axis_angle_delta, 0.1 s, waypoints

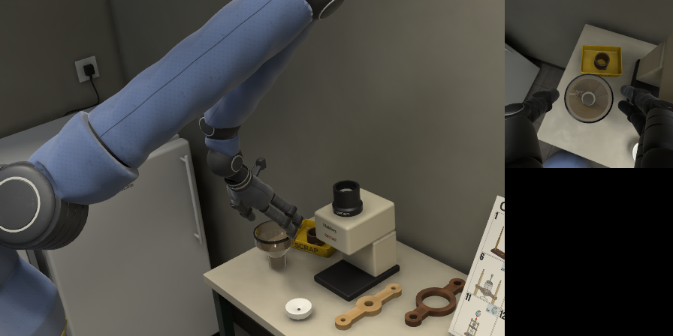R 609 -500 130, 45 -22 -87, -45 -89 -1, 107, tips 0 -64 177, 15 65 178, -15 66 178. Camera -823 -811 1008, 87 21 -45, 17 -98 -12

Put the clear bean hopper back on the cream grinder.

position: 0.2 -0.2 -3.4; rotation: 0.34 -0.32 -0.88 0.7; gripper: 9.7; thumb: 0.0 0.3 0.0; index: 0.0 -0.8 0.0; middle: 0.0 -0.6 0.0
